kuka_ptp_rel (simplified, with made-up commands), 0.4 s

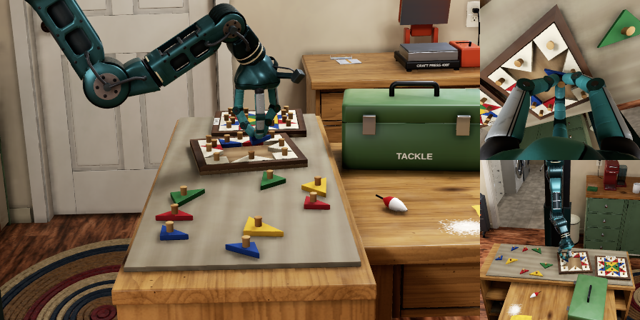R joints -12 20 100 15 -83 159, 520 124 982, 0 0 -100, -80 -60 0, 8, tips 0 -10 152, 12 7 152, -11 6 152. Torso joints 786. Base. Camera 524 -1511 1407, -3 96 -29, 100 2 -3

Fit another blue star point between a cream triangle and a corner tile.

PTP_REL {A1 -8.03, A2 6.25, A3 -11.13, A4 -3.79, A5 5.94, A6 4.26}
GRIP(0.0)
